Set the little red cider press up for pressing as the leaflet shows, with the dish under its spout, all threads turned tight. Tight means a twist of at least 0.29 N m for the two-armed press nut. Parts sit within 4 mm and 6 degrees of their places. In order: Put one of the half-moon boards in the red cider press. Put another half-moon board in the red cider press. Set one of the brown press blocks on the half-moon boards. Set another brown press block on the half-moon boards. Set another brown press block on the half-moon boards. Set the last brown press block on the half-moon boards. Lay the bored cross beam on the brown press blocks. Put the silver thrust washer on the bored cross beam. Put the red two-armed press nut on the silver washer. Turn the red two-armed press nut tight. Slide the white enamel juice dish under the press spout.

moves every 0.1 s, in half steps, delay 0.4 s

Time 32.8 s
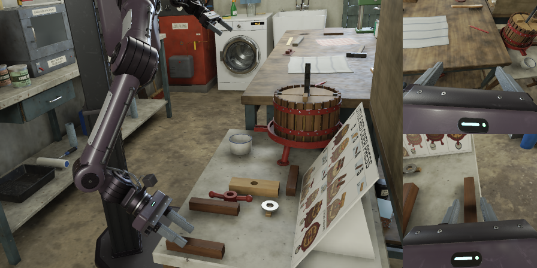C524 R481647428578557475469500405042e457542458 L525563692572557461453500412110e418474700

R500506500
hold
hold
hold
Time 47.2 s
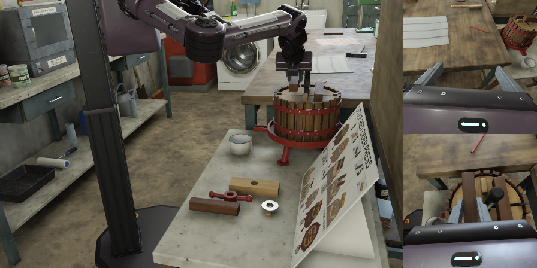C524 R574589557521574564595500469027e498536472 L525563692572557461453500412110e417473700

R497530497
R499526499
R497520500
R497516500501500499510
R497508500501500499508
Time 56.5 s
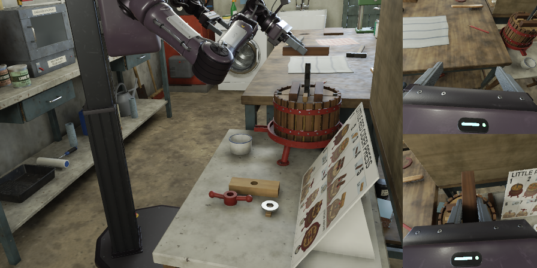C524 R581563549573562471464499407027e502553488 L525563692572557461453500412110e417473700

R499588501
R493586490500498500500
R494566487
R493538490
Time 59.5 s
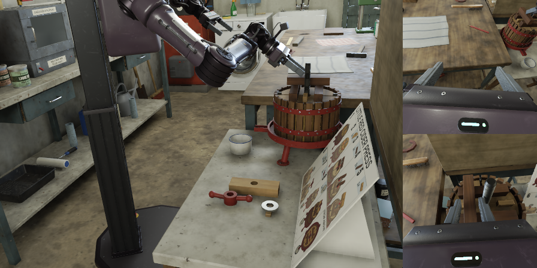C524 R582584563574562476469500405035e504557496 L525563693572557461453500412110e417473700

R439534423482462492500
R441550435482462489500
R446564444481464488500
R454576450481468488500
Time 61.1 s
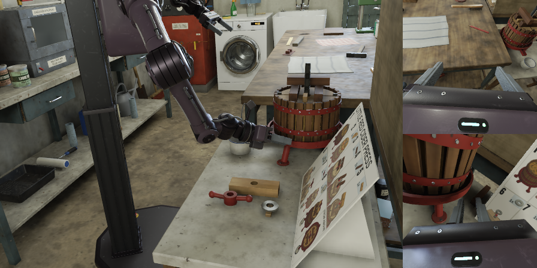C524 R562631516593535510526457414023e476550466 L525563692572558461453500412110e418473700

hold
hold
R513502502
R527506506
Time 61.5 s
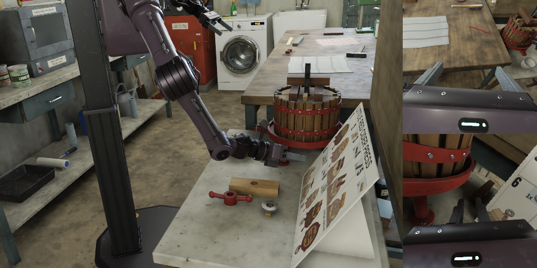C524 R572645513593535510526455414023e478559474 L525563692572557461453500412110e418473700

R536506507
R541506506
R544504501
R540502496
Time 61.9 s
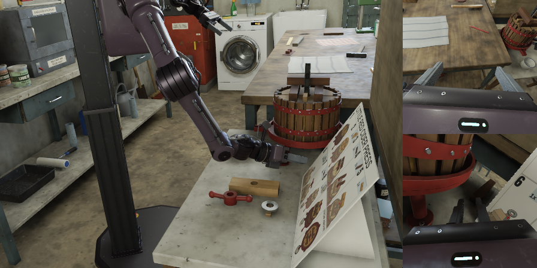C524 R574645513593535510526455415023e479560475 L525563692572557461453500412110e418473700

R529502493
R520504492
R513506494
R507508496
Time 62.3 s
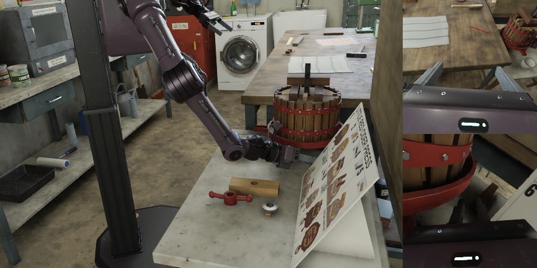C524 R583647515593535510526455415023e483563480 L525563692572557461453500412110e418473700

hold
hold
hold
R490504501
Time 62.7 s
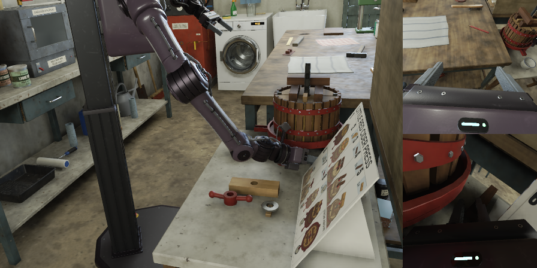C524 R589648513593535510526455415023e485564483 L525563692572557461453500412110e418473700

R479504503
R464506508
R454506509
R444506510
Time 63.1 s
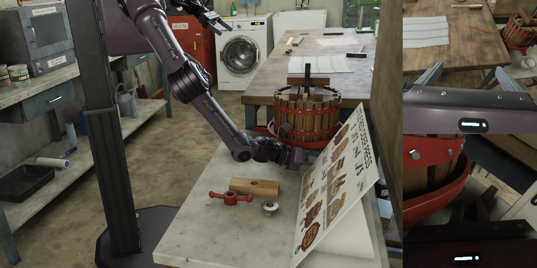C524 R589649513593535510526455415023e485564484 L525563693572557461453500412110e418473700

R440506511
R440504511
R439504513
R440506514
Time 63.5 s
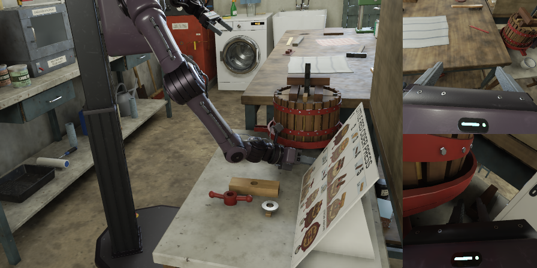C524 R582649515593534510526455415024e483564482 L525563692572557461453500412110e418473700

R440506514
R439504513
R439504513
R441504513e490500495
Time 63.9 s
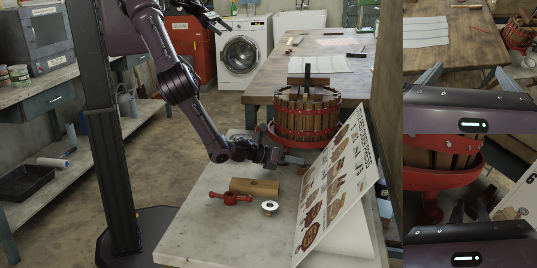C524 R570649518593534510526455415024e478563479 L525563692572557461453500412110e418473700

R441504513
R447504510
R457504509
R473504506
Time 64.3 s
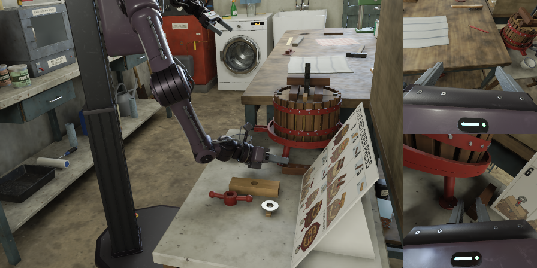C524 R558649521593534510526455415024e474564477 L525563692572557461453500412110e418473700

hold
hold
hold
R496484498
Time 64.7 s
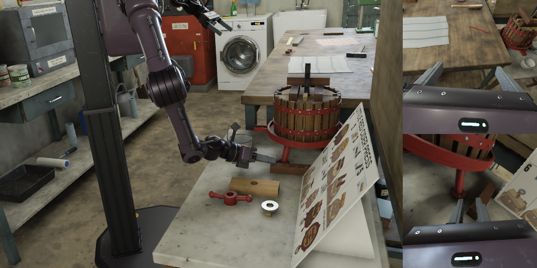C524 R550649523593534510526455415024e472564476 L525563693572557461453500412110e418473700

R497466500501502501500
R502460496506508503500
R505470493511516509500
R508482488516524512500
R509492486521530514519
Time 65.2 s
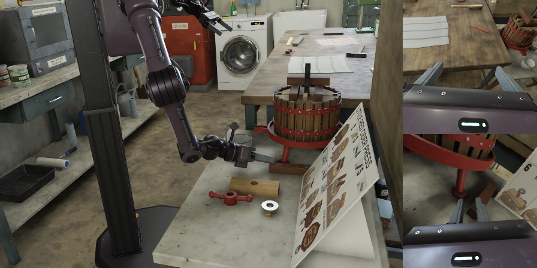C524 R548648524593535510526455415023e472563475 L525563693572557461453500412110e418473700

R512496486523534514500
R513496485525536515500
R515496484528536515500
R516496482529536511500
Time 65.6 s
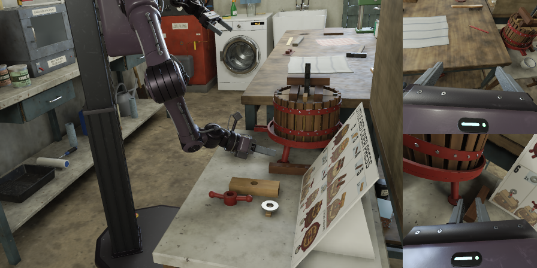C524 R550641522592540502518463409023e472559472 L525563692572557461453500412110e418473700

R515502484528534510500
R512508486524530508500
R513512491517520504500
R512514492508510500500
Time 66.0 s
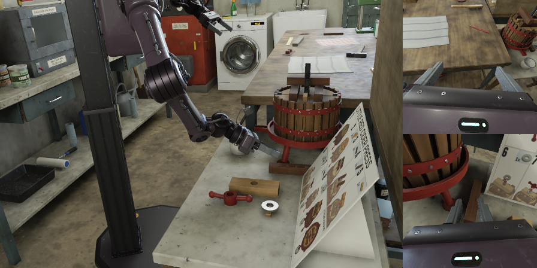C524 R553640519585551487496482402039e472559471 L525563693572557461453500412110e418473700

R507508493503504500500
hold
hold
hold
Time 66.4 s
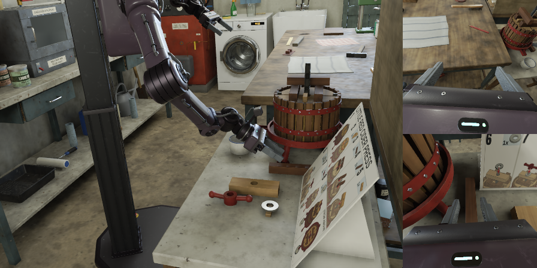C524 R556642516579558479475499403042e472560472 L525563692572557461453500412110e418473700

R509510498
R517522495
R520534495
R519538494
R514532495
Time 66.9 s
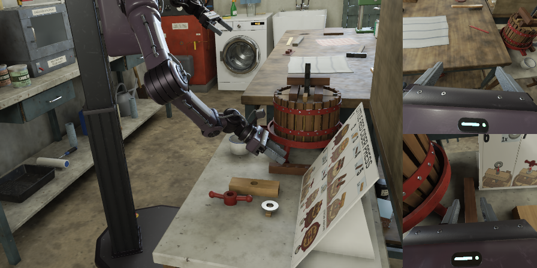C524 R557643516578559478473500404042e472560472 L525563692572557461453500412110e418473700

R509524495500500500473
R503514497
hold
hold
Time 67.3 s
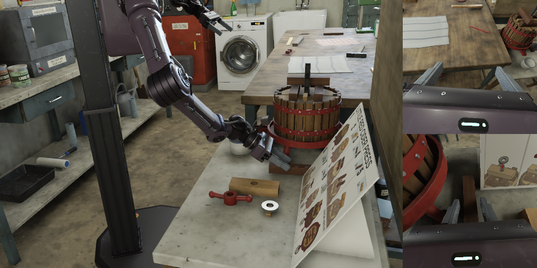C524 R562650515578558478473500404042e473564476 L525563692572557461453500412110e418473700

hold
hold
hold
hold
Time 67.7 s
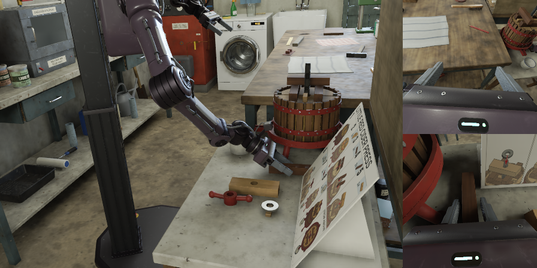C524 R563654514578558478473500404040e473565478 L525563692572557461453500412110e418473700

R499482499
R499460499
R499432499
R499412499
R500400497
R500398497
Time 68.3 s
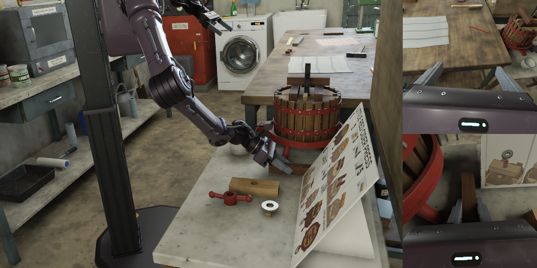C524 R563652514578558478473500404027e473565478 L525563692572557461453500412110e418473700

R501396499
R501396499500498500500
R503396497
R504398496
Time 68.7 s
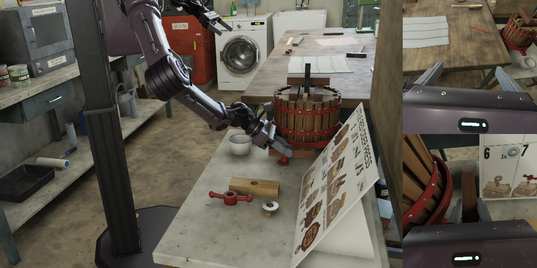C524 R563635514578559478473500404027e473555469 L525563692572557461453500412110e418473700

R510402496
R516408499500502500500
R530416500500504500500
R543426499500506500500
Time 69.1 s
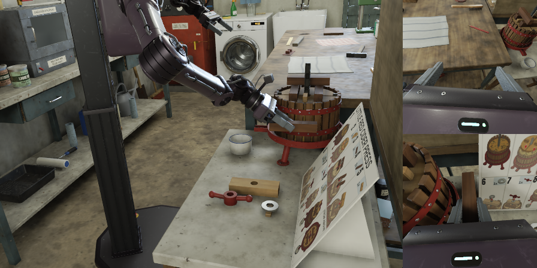C524 R564612514578559479474500403027e473542461 L525563692572557461453500412110e418473700

R552442512500508500500
R555458537
R548474567500502500500
R535486587
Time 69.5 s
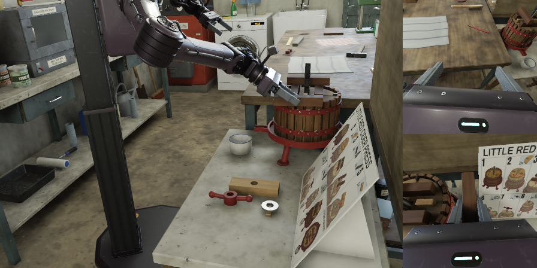C524 R568592514578558478473500404027e472534457 L525563692572557461453500412110e418473700

R521496594
R507502591
R495508569
R488512543
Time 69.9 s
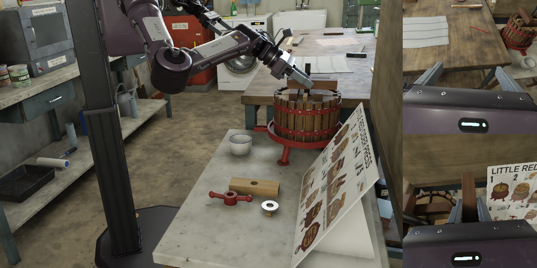C524 R578583519577559475469500405027e478553469 L525563692572558461453500412110e418473700

R488508519
R493502504
hold
hold
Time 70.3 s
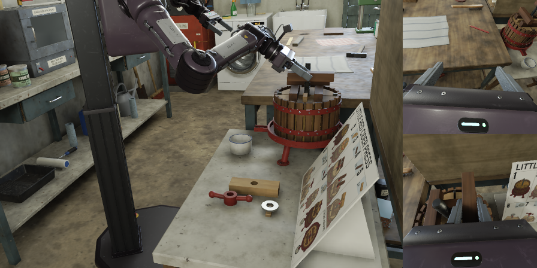C524 R583583539577559474469500405027e491556480 L525564693572557461453500412110e417473700

R500514497
R499526496
R499530496
R499526499
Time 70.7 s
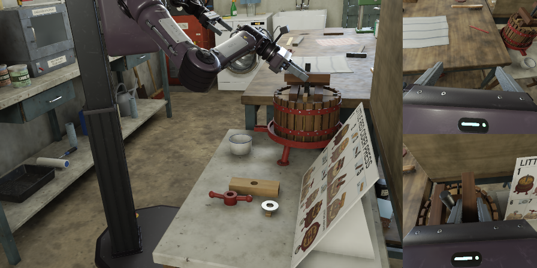C524 R581584544577559475469500405027e493556481 L525563692572557461453500412110e417473700

R497522497
R497516497501500501510
R499508499503500500508
hold
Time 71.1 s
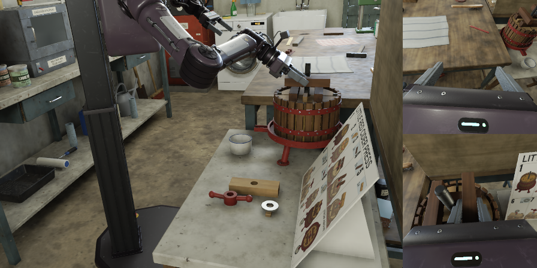C524 R581589543577559475469500405027e494553479 L525563693572557461453500412110e417473700

hold
hold
hold
hold
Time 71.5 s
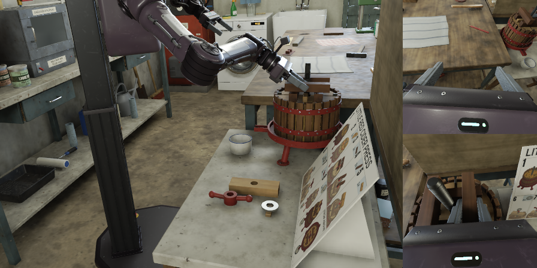C524 R581593543577559475469501405027e495551479 L525563693572557461453500412110e417473700

hold
R490484501
R481468503
R474458504
R472454499
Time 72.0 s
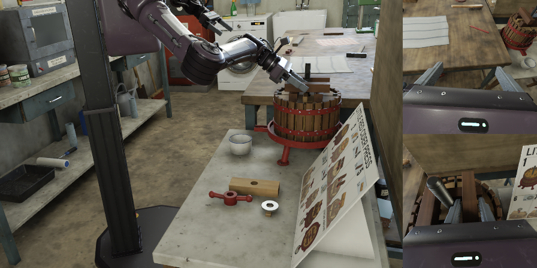C524 R581593543577559475469501405035e495551479 L525563693572557461453500412110e417473700

R473460473
R474476445500500500533
R471498424500496500500
R463516415500492500500
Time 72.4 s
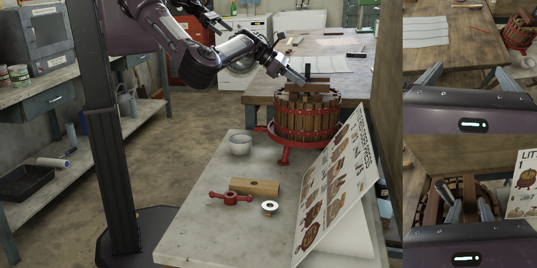C524 R579588544577559475469501405035e493554479 L525563693572557461453500412110e417473700

R453538424500488500500e447402415
R446556441500486500500e471368424
R444566451501488501500
R444568451500490503500
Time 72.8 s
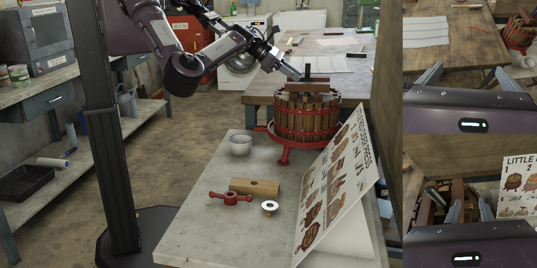C524 R572582534577559476470501405035e481555472 L525563693572557461453500412110e417473700

R444570451
R443572452
R443572452499504499500
R441572453500508500500
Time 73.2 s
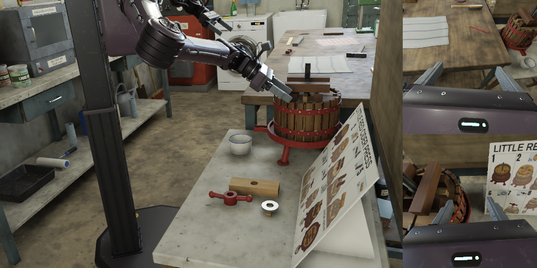C524 R561594521578560484480501402068e473531457 L525563692572557461453500412110e418473700

R441572453500510500500
R444572453500512500500
R443574455500514500500
R444576456500512500500
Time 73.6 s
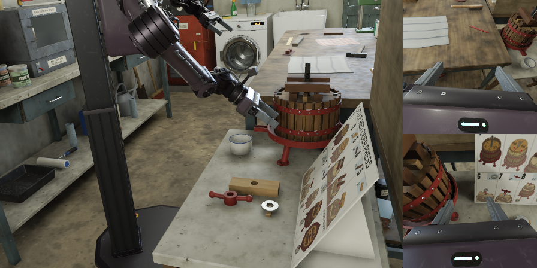C524 R549610510578561485481500402068e470527455 L525563692572557461453500412110e418473700

R448574458
R455570462
R469554472
R483536481
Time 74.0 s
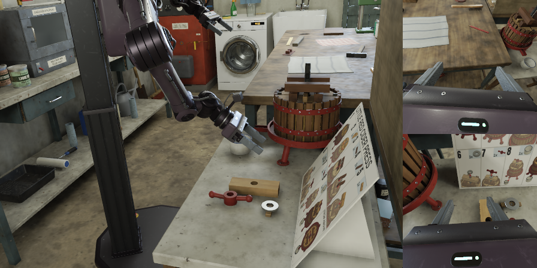C524 R536626500576561479473500404068e466536457 L525563692572557461453500412110e418473700

R492518491
R496506498
hold
hold
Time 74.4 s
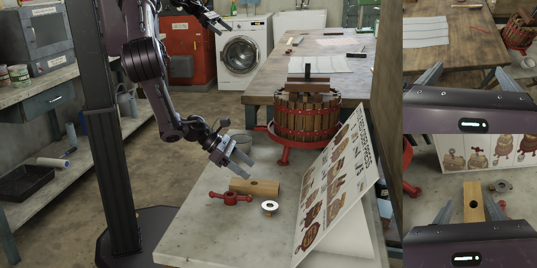C524 R527641493576561477471500404068e462542459 L525563692572557461453500412110e418473700

R507510496
R516522494
R519532494
R519536494
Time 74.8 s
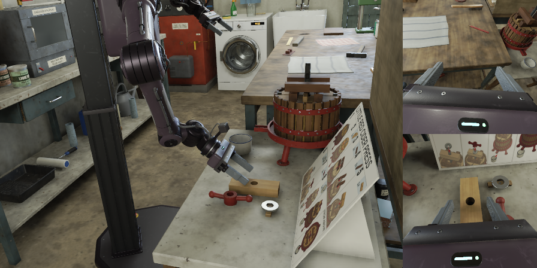C524 R526643491576561477471500404068e462544459 L525563692572557461453500412110e418473700

R514532495
R509522498500500500469
R504512499
hold
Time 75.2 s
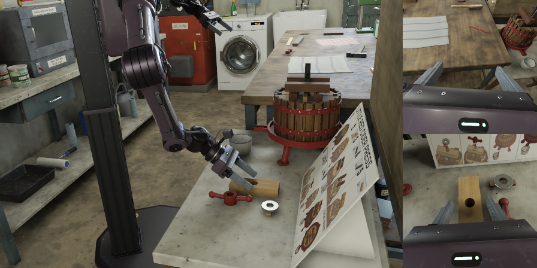C524 R529649490576561477471500404068e462547461 L525563692572557461453500412110e418473700

R499500499
hold
hold
hold
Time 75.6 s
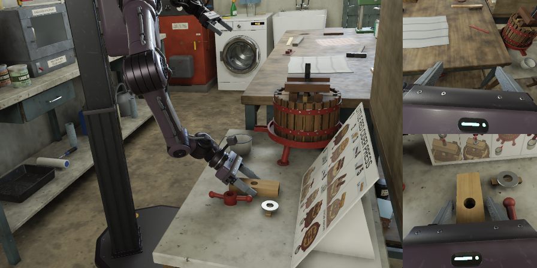C524 R531654490576561477471500404068e462551463 L525563692572557461453500412110e418473700

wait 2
R497482500
R500458500
R507432505500498500500
R512412508500494500500
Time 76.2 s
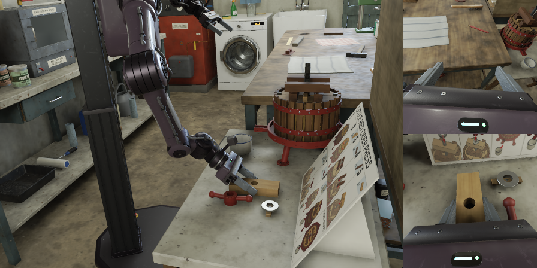C524 R531654490576561477471500404050e462551463 L525563692572557461453500412110e418473700

R516400512500482500500
R520396517500470500500
R522398521500460497500
R523398522500454497500
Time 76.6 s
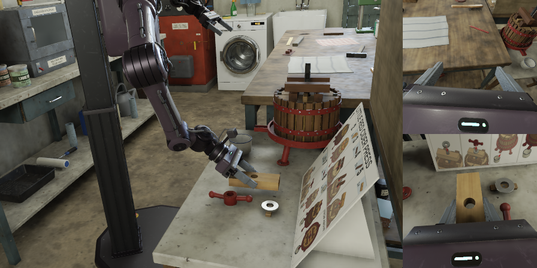C524 R532645490576561477471500404050e463544460 L525563692572557461453500412110e418473700

R522398524501452499500
R523398525500450500500
R523398525500450500500
R526400525501450499500
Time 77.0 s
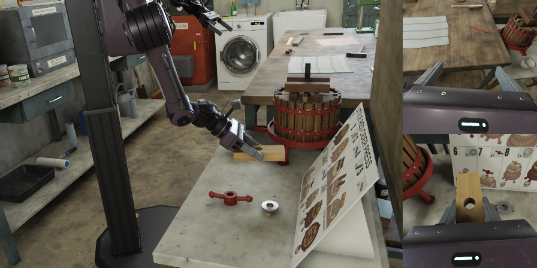C524 R536623494579561493492500400050e469520454 L525563692572557461453500412110e418473700

R529402525501450499500
R533402527500452500500
R541410530500452500500
R549420534501452499500
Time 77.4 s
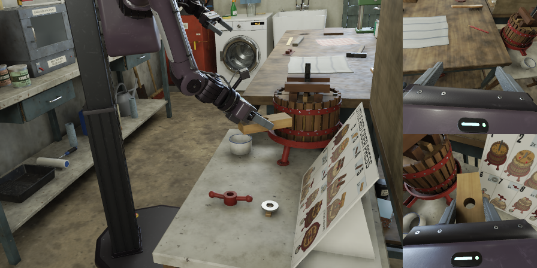C524 R541601499576561522529500404050e473489458 L525563692572557461453500412110e418473700

R559432541501452499500
R563444554501452499500
R559456568501452499500
R551462578499454499500
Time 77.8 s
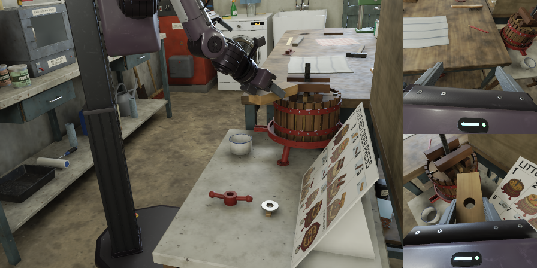C524 R549580506562561549562500421050e472470467 L525563692572557461453500412110e418473700

R544466587499462499500
R541472590501474499500
R542484591501486499500e566514534
R547496590e569512543
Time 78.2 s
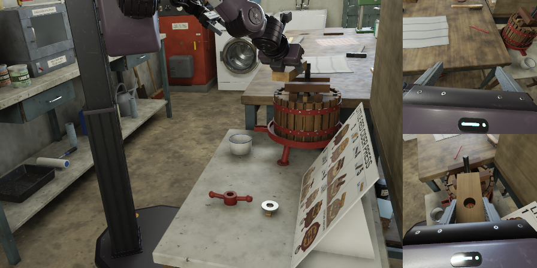C524 R561569515543561567584500445050e478472468 L525563692572557461453500412110e418473700

R548510586
R546518577
R535518557
R521512535
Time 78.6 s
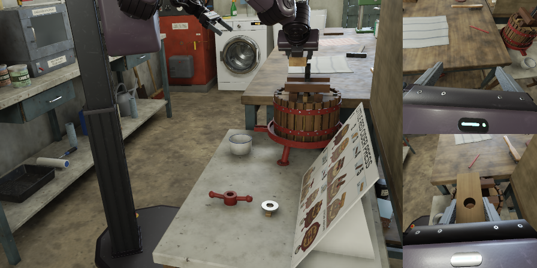C524 R573564537524561575595501469050e491475473 L525563692572557461453500412110e418473700

R508502515
R500498503
hold
hold
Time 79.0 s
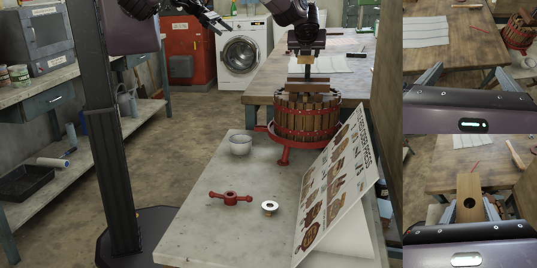C524 R583567553524561575595501469050e504479482 L525564693572558461453500412110e417473700

R499506499
R499516499
R497520497
R497520497
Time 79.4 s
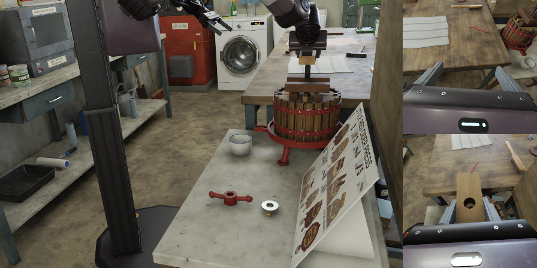C524 R584568555525561576595500469050e506480483 L525563692572557461453500412110e417473700

R497524497
R497528497500498500500
R497530500
R497530500500500500500
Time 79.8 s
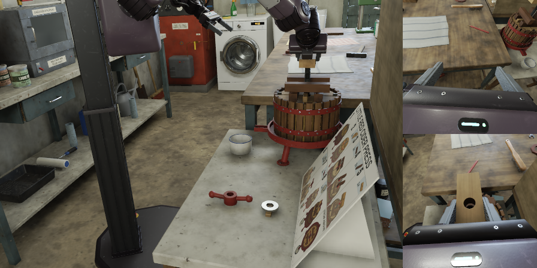C524 R585571555525561575595500469050e507482484 L525563692572557461453500412110e417473700

R499530499
R497528497
R497524497
R497518500500500500512
